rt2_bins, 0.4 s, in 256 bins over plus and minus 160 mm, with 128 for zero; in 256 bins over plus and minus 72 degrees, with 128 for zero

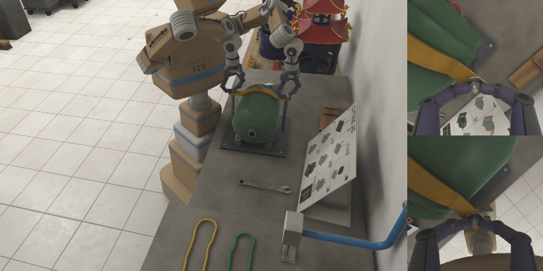R 281 -8 207, 0 0 -100, -20 -98 0, 13, tips 0 -15 129, 0 14 130. L 484 139 206, 0 0 -100, 23 97 0, 12, tips 0 15 129, 0 -14 130. Base. Camera 1236 -891 1066, -61 45 -65, 63 78 -6

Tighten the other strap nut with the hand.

0 128 128 128 128 128 38 255 128 128 128 128 128 128 128 128 128 128 128 37 255 128 128 128 128 128 128 128 128 128
